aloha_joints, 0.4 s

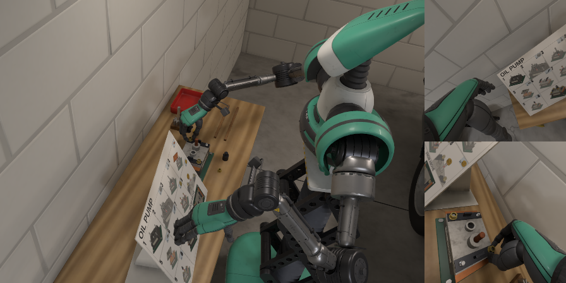R joints 26 45 -39 110 43 -61 12, 472 -148 86, 0 0 -100, 86 52 1, 5, tips 15 31 124, 16 60 125, 6 43 74, -10 40 66, -22 39 59. L joints 2 57 41 118 66 -101 4, 373 465 342, 0 0 -100, -100 0 0, 96, tips 15 12 123, 21 -106 124, 4 -106 125, -13 -107 122, -28 -104 102. Torso joints 370. Base. Camera 390 1023 1132, 0 -74 -67, -99 -9 11
[0.030, 0.989, 0.717, 2.054, 1.156, -1.767, 0.068, 1.00, 0.015, 0.012, 0.123, 0.021, -0.106, 0.124, 0.004, -0.106, 0.125, -0.013, -0.107, 0.122, -0.028, -0.104, 0.102, 0.459, 0.792, -0.687, 1.913, 0.758, -1.066, 0.210, 0.05, 0.015, 0.031, 0.124, 0.016, 0.060, 0.125, 0.006, 0.043, 0.074, -0.010, 0.040, 0.066, -0.022, 0.039, 0.059, 0.370, 0.000, 0.000, 0.000]

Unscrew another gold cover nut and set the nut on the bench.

[0.030, 0.990, 0.714, 2.051, 1.155, -1.765, 0.068, 1.00, 0.015, 0.012, 0.123, 0.021, -0.106, 0.124, 0.004, -0.106, 0.125, -0.013, -0.107, 0.122, -0.028, -0.104, 0.102, 0.632, 0.776, -0.759, 1.666, 1.337, -1.121, -0.678, 0.00, 0.016, 0.040, 0.122, 0.017, 0.054, 0.123, 0.006, 0.043, 0.071, -0.010, 0.040, 0.063, -0.021, 0.040, 0.057, 0.370, 0.000, 0.000, 0.000]
